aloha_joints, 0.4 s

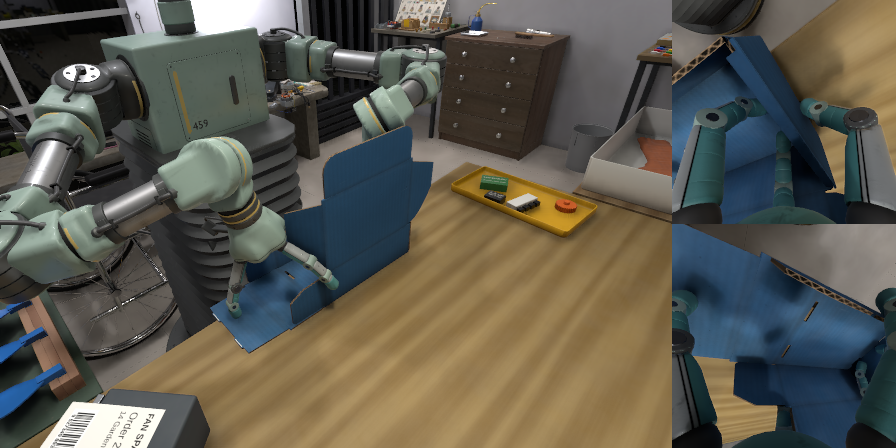R joints 68 40 -64 115 -133 109 133, 459 -123 36, 5 29 -96, 13 95 29, 142, tips 0 -94 139, 84 48 137, -84 48 137. L joints 87 28 -90 103 -128 108 127, 481 99 25, 0 0 -100, 5 100 0, 39, tips 0 28 146, 24 -14 146, -23 -14 146. Torso joints 265. Base. Camera 904 -401 485, -61 56 -56, 70 71 -5
[1.513, 0.482, -1.572, 1.792, -2.236, 1.892, 2.222, 0.28, 0.000, 0.028, 0.146, 0.024, -0.014, 0.146, -0.023, -0.014, 0.146, 1.188, 0.698, -1.124, 2.000, -2.329, 1.910, 2.313, 1.00, 0.000, -0.094, 0.139, 0.084, 0.048, 0.137, -0.084, 0.048, 0.137, 0.265, 0.000, 0.000, 0.000]

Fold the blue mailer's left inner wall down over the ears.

[1.513, 0.485, -1.573, 1.793, -2.234, 1.893, 2.218, 0.17, 0.000, 0.026, 0.146, 0.022, -0.012, 0.146, -0.022, -0.012, 0.145, 1.103, 0.725, -1.066, 1.997, -2.296, 1.826, 2.301, 1.00, 0.000, -0.098, 0.136, 0.083, 0.046, 0.138, -0.083, 0.047, 0.138, 0.265, 0.000, 0.000, 0.000]
